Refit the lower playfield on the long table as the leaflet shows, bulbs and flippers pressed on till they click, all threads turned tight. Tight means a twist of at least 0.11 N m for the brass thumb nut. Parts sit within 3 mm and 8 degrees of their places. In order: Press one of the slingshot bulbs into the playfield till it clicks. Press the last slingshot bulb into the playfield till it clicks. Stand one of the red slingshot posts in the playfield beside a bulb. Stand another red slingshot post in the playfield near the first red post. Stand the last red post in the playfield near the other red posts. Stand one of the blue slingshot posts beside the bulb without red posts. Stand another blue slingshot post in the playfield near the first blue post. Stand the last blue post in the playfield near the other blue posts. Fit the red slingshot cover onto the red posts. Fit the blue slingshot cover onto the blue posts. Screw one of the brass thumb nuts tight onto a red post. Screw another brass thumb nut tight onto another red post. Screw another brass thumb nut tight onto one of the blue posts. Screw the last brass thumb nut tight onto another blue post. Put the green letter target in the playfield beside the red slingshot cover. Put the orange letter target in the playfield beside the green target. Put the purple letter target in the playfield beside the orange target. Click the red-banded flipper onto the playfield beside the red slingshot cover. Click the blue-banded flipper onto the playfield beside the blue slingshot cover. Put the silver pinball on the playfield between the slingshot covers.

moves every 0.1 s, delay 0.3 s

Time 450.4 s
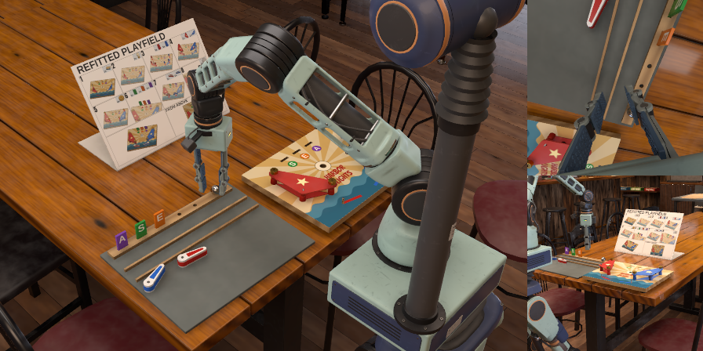C537 R467756578500600500401500515037e505637516

R476500489500483501500
R479500491500486501500
R476501490500484501500
R474503489500483501500
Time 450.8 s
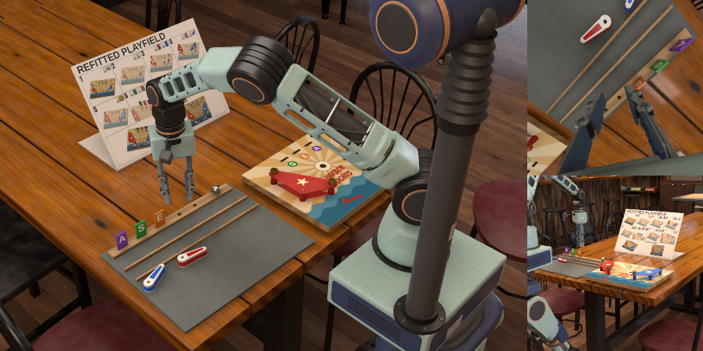C537 R449756570501600500404501472037e501642515

R475503489500483501500
R477504489500484500500
R479505490500486500500
R482507492500488500500
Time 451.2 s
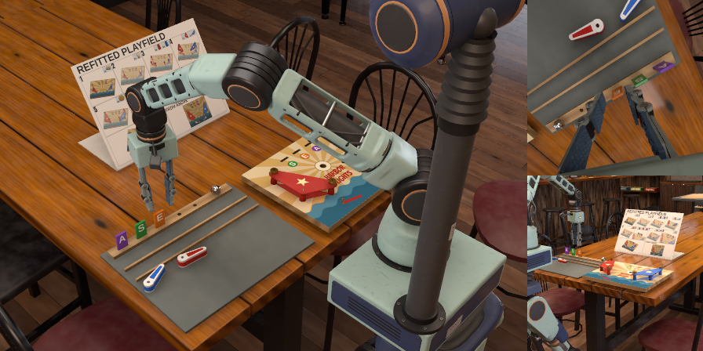C537 R438757565500600500414500449037e498645515

R487508494500491500500
R491509496500494501500
R495509498500497501500
R499507500
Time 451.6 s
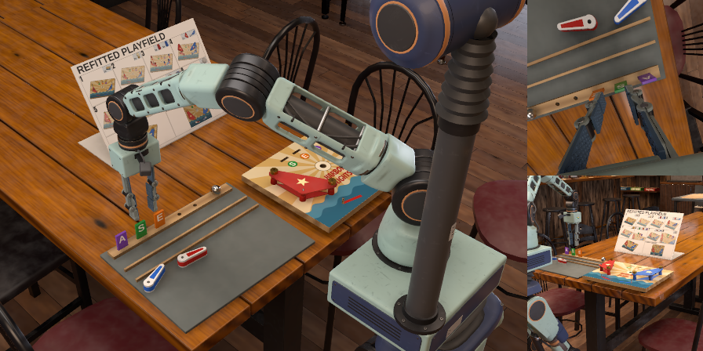C537 R430759561500600500426500433037e495651515

hold
hold
hold
hold
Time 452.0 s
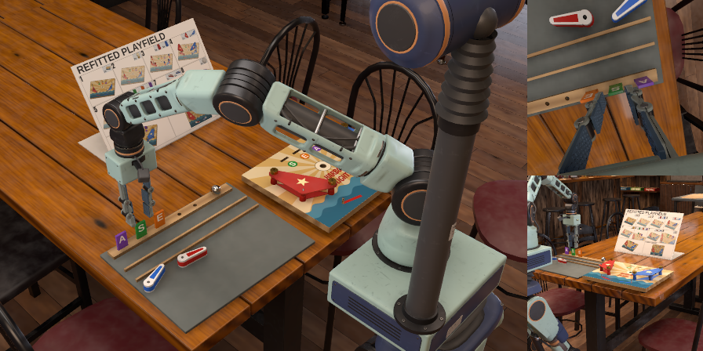C537 R428763560500600500429500430037e494654516

R499505499500499500500
R499510499
R499513500
R499513500
R500511500e496507498
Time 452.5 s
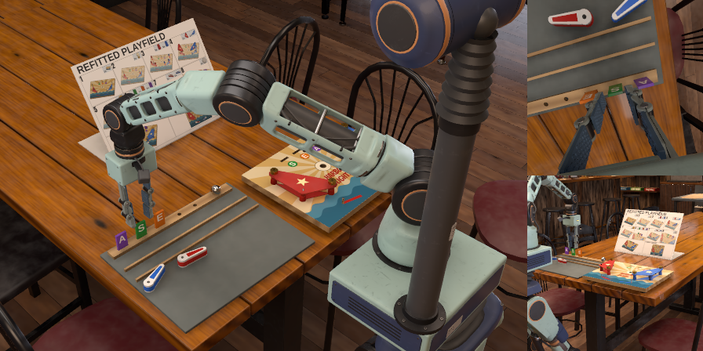C537 R428764560500600500429500429037e494654516

R500507500
hold
R500501500
R500500500500500500482
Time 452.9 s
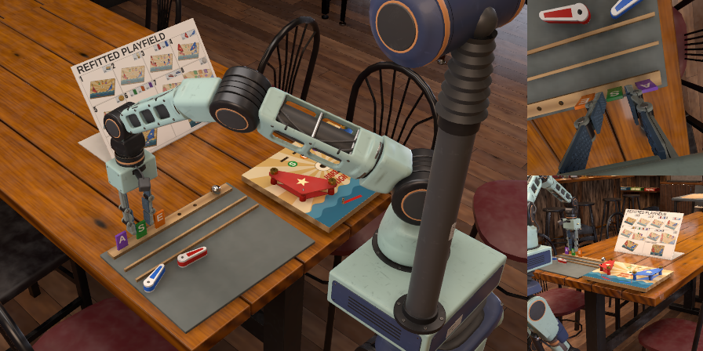C537 R428769560500600500429500429037e492658516

hold
hold
hold
hold
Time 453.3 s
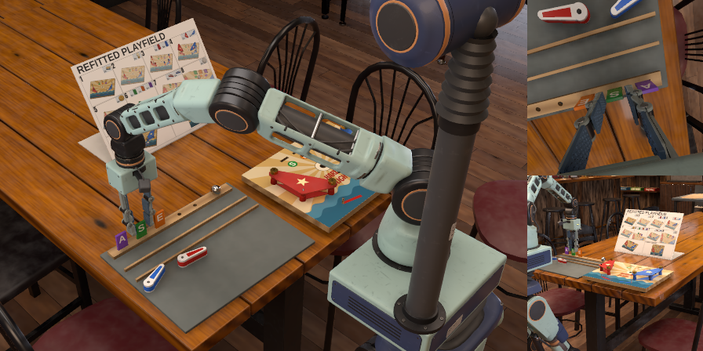C537 R428769560500600500429500429035e492658516

hold
hold
R500500500500500500490
hold
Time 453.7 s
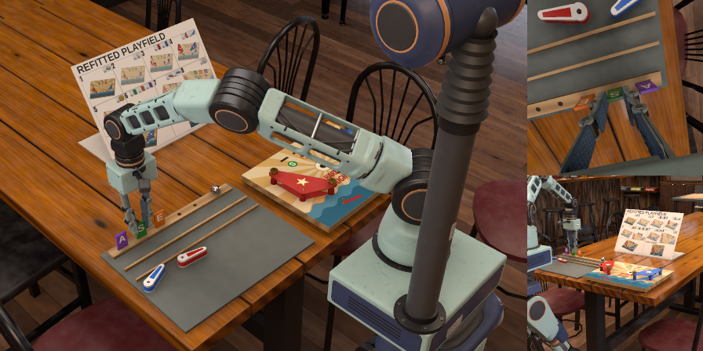C537 R428769560500600500429500429026e492658516

hold
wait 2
R500493500
R500483500
R501470500
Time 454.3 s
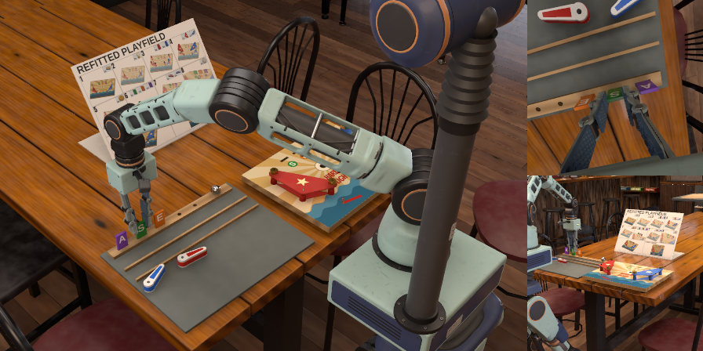C537 R428769560500600500429500429026e492658516

R502461501
R508462506
R517471514
R531482527
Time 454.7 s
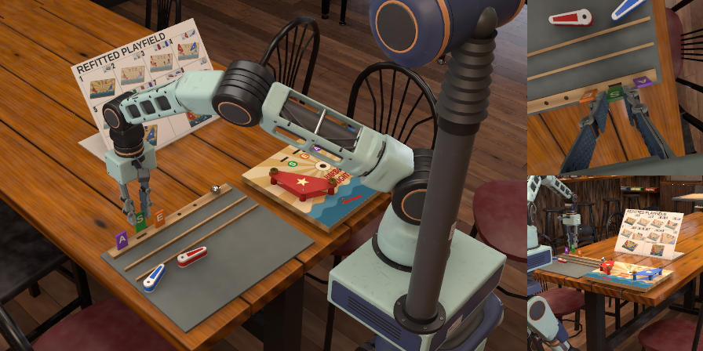C537 R428760560499600500429500429026e494654515

R542490537499499500500
R547496541e516484517
R548499541e515488517
R549500541
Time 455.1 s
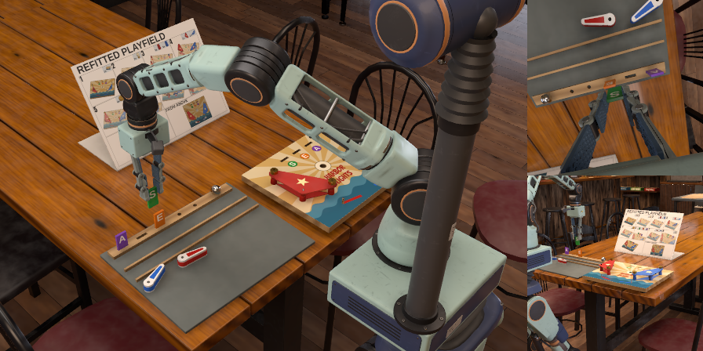C537 R438749569499600500430500429026e500644517

R549500542501499499500
R548500542
R549501543
R549501542
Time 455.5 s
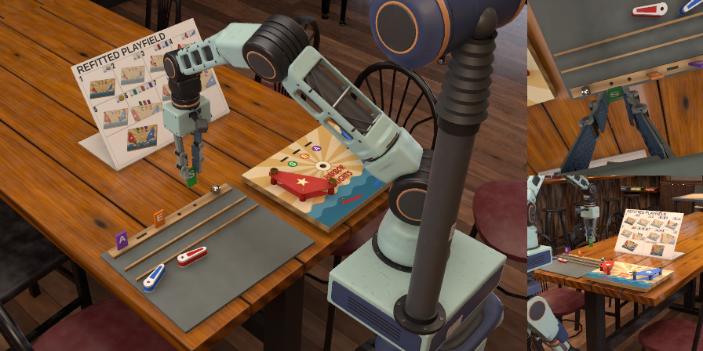C537 R459748588499600500430499428026e507637526

R547500541500499500500
R549499542e515503526
R548500542e514506525
R547503541
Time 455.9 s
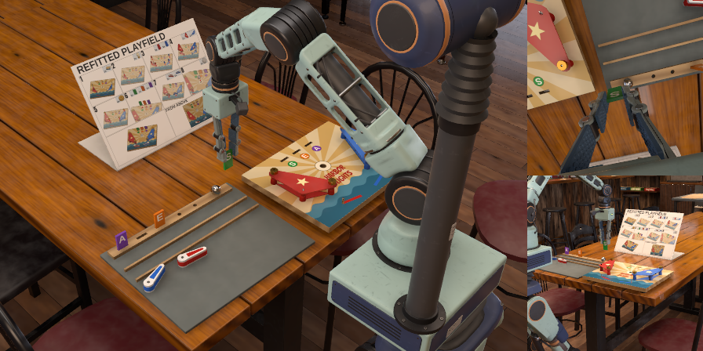C537 R480748607499600500431499428026e515635537

R544507538500499499500
R538512532
R530517526
R519520517
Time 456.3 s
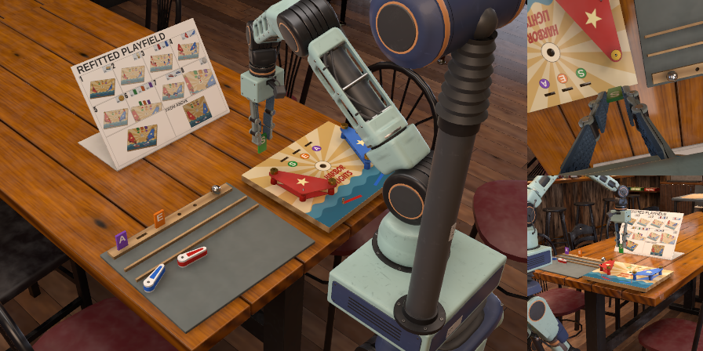C537 R501749626499600500432499427026e522637549

R511522509
R504517504
R500510501
R500504500
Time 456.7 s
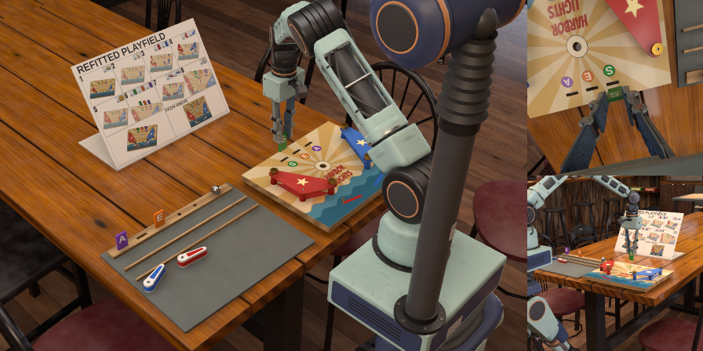C537 R513757636500600499432499427026e527644560

hold
hold
hold
R500502499
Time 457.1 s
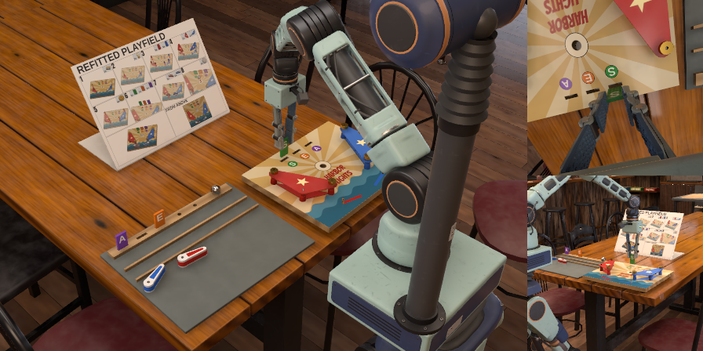C537 R513761636500600500432500426026e527646562

R500504498
R500506498
R500506499
R500506500
R500505500
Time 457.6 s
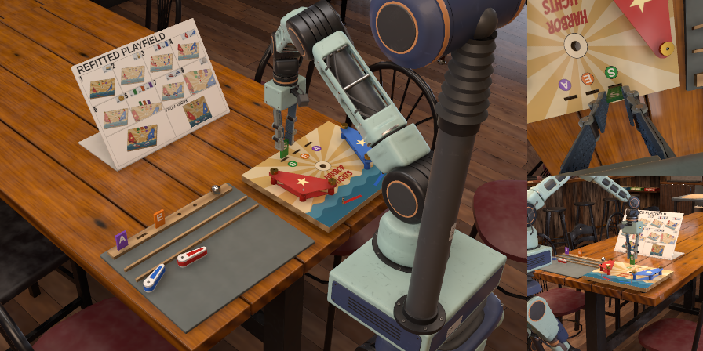C537 R513762636500600500432500427026e526646562

R500503500
R500505500
hold
hold
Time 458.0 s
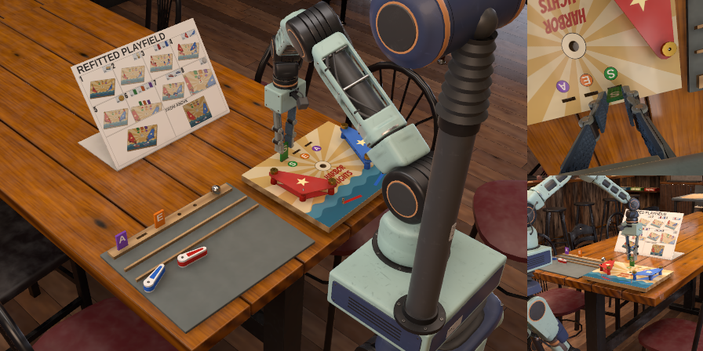C537 R513764636500600500432500427026e526647562

R501502499
R501500499
hold
R500501500
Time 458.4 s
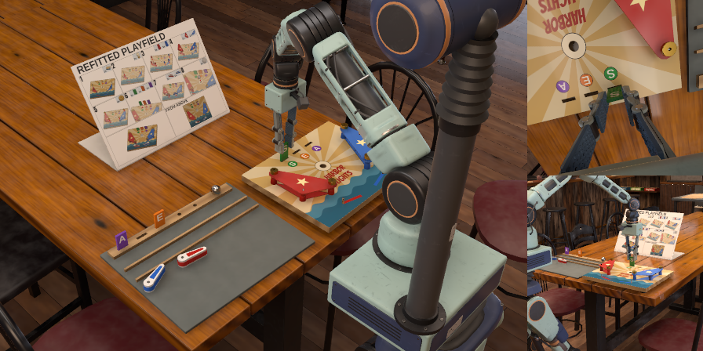C537 R513764636499600500432500427026e526647563

R500503500
R500504500
hold
hold
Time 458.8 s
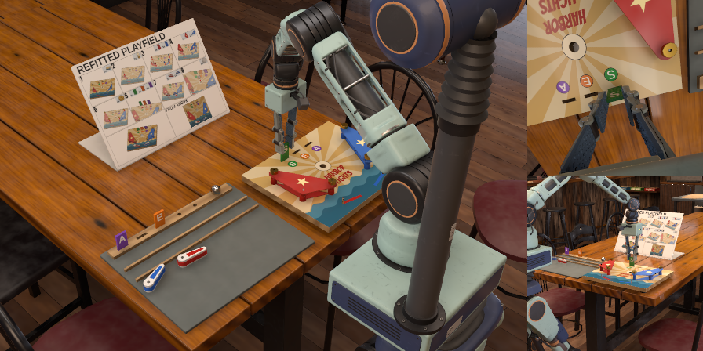C537 R513764635500600500432500427026e526647562

hold
R500504500
R500507500
R500508500
R500506500
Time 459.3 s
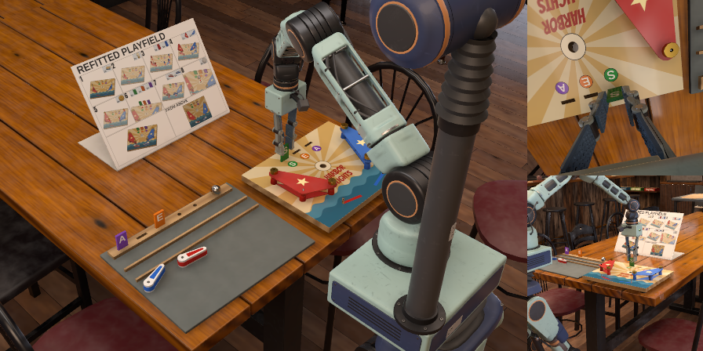C537 R513765635500600500432500427026e526648563

R500503500
R500501500500500500510
R500500500500500500509
hold
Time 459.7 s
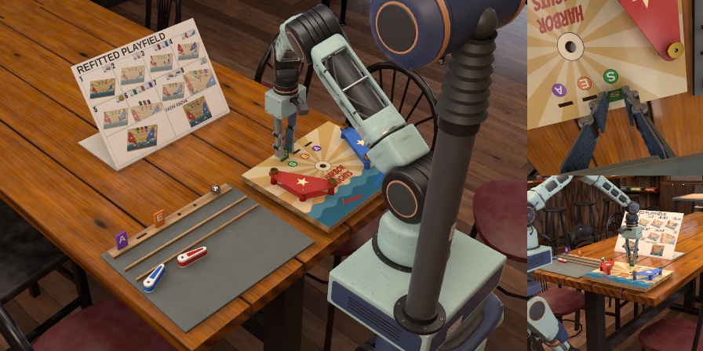C537 R514768635500600500432500427026e526649564

hold
hold
hold
hold
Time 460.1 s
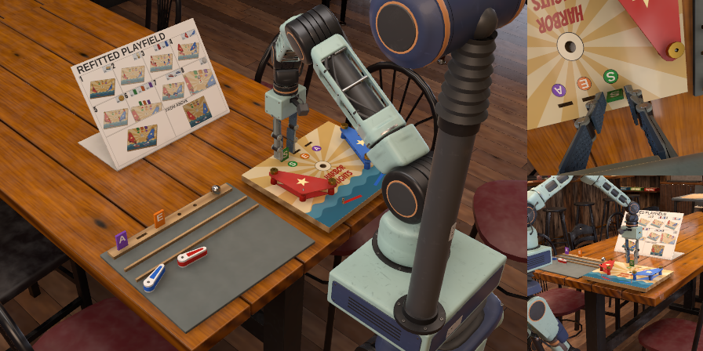C537 R514768635500600500432500427036e526649564

hold
R500493500e498497497
R499485499e498492494
R494478495e499487490
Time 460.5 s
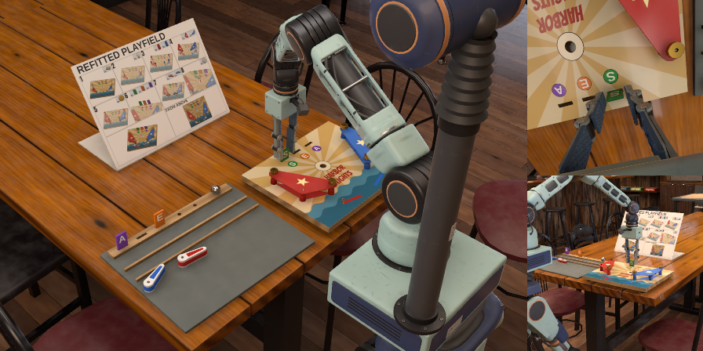C537 R514768635500600500432500427036e526649564

R487475489e497484485
R473479477e490484477
R460487466e484487472
R453495461500501500500e480491471
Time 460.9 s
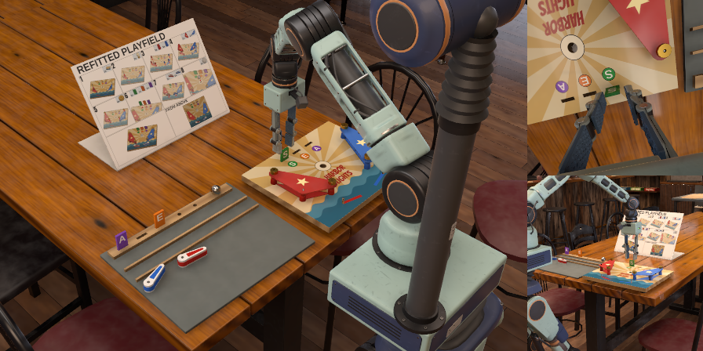C537 R512761634500600500432500427036e525646561

R452498460
R452500460500501500500
R451500460
R451500459
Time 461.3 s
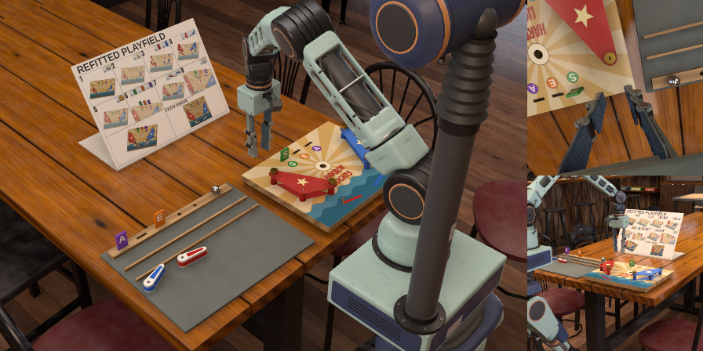C537 R494756619500600500432500427036e519640549

R451500459499501500500
R452500459e481506474
R452500460500501501500
R453501461
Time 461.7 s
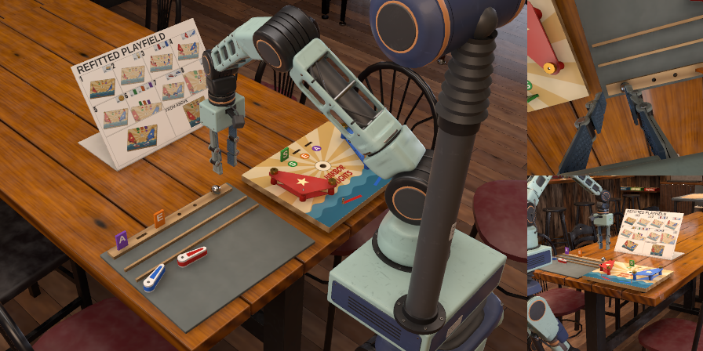C537 R473756600500600500431500428036e512639537

R456502464
R460504467500501500500
R466506472
R474510479
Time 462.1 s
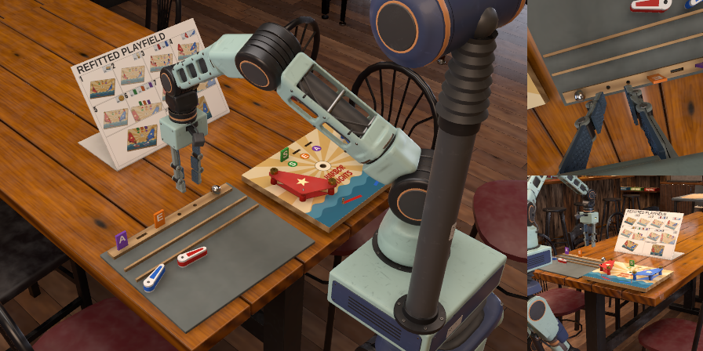C537 R452756582500600500430500429036e504642526

R482513486
R491512492
R497508497
R500504500
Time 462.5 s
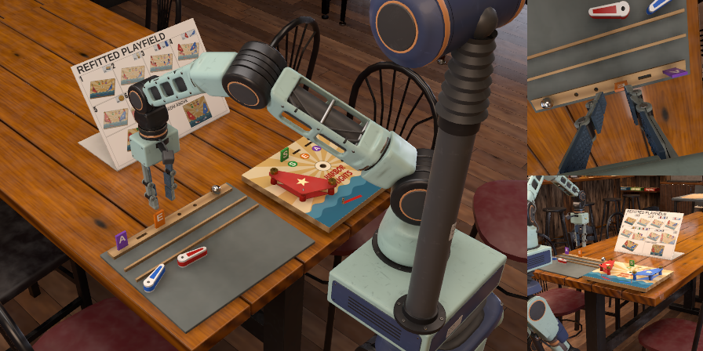C537 R439760571500600500429500429036e498648520

R500502501
hold
R500500500
hold
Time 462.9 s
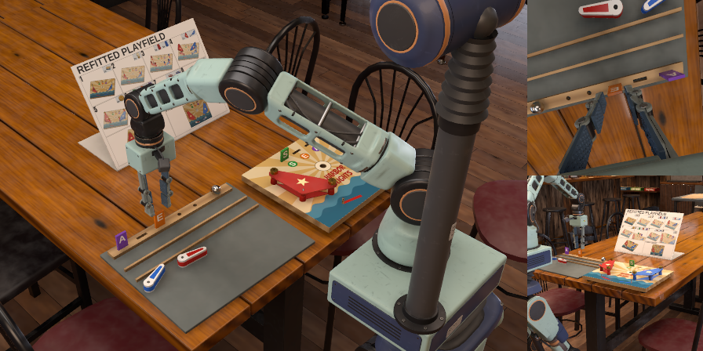C537 R437763570500600500429500429036e497650520

R500504500
R501509500
R501513500
R500513501
R499510501
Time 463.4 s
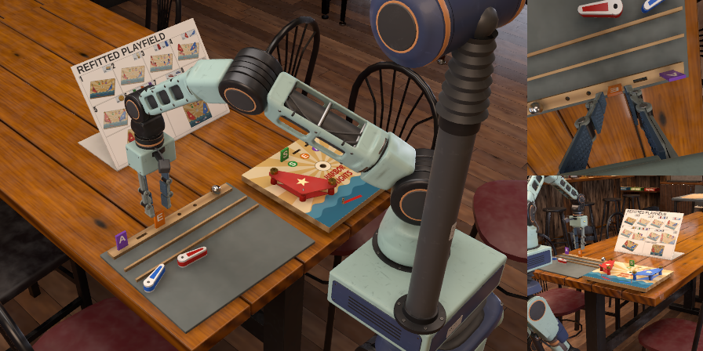C537 R437764570500600500429500429036e496651520

R500506500
hold
R500501500
R500500500500500500483
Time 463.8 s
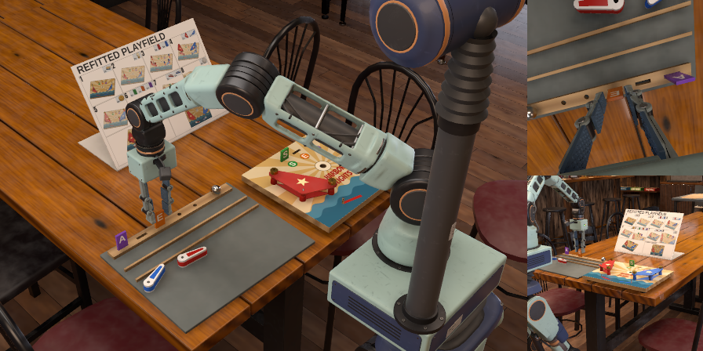C537 R437769570500600500429500429036e495653521

R500500500
hold
hold
hold
hold
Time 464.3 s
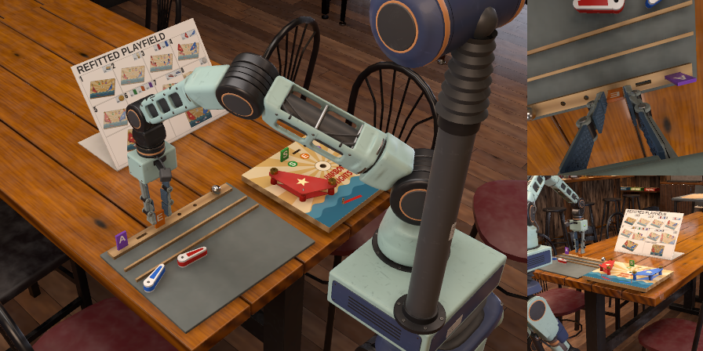C537 R438769570500600500429500429028e495654521

hold
hold
R500493500e500498496
R500484500
R502471501
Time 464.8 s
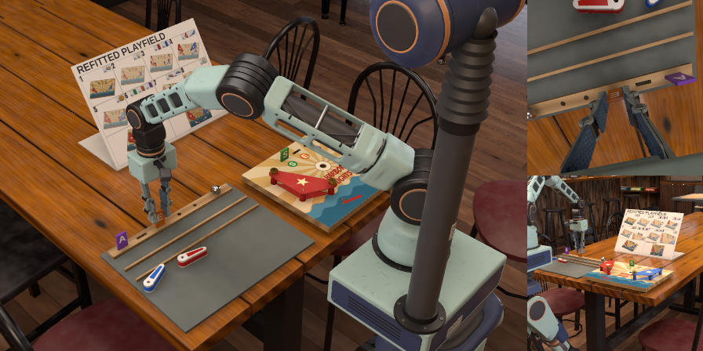C537 R438769570500600500429500429026e495654521

R506462504
R516460513
R528468524
R538480533499499500500
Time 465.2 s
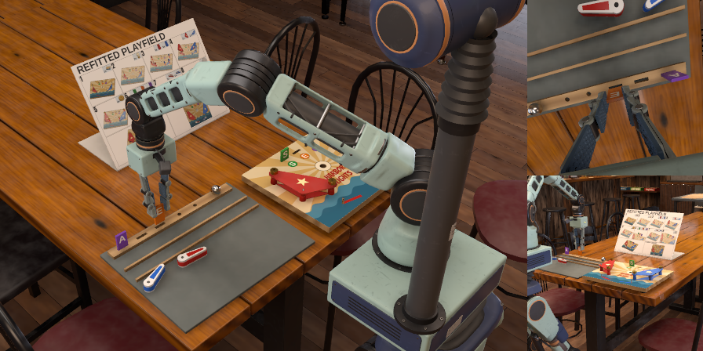C537 R438763570499600500429500429026e497650520

R544491538
R545498540e514492519
R546500540
R547500540
